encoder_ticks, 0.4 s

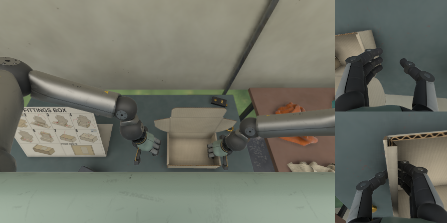R joints 66 53 -123 114 -38 -32 48, 322 -248 824, 6 7 -100, 0 100 7, 4, tips 0 -11 144, 23 11 145, 0 11 145, -23 10 146. L joints 77 31 -116 124 -59 -28 74, 318 86 926, 1 -13 -99, 22 97 -13, 40, tips 0 30 144, 23 -28 146, 0 -27 146, -23 -28 146. Torso joints 903. Base. Head 0 60. Camera 121 -1 1612, 50 0 -87, 0 -100 0
2805,2655,643,3344,1620,1683,2595,4,0,-11,144,23,11,145,0,11,145,-23,10,146,2923,2399,728,3461,1372,1730,2890,40,0,30,144,23,-28,146,0,-27,146,-23,-28,146,903,0,0,2048,2049,2731

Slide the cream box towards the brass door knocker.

2805,2645,645,3350,1596,1665,2625,6,0,-12,144,23,12,145,0,12,145,-23,12,146,2922,2400,727,3464,1372,1728,2891,40,0,30,145,23,-28,146,0,-28,146,-23,-28,146,903,0,0,2048,2049,2731
